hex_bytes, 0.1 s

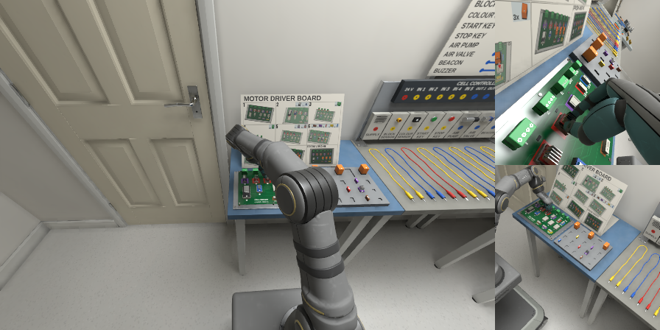R 78 509 503, 1 100 0, 100 -1 1, 0, tips 13 31 103, 14 48 105, 6 37 53. Base. Camera 550, 0 67 74, 100 0 0

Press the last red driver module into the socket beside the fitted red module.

800800800800800800FEB8008008008027F47F3800800800800800800
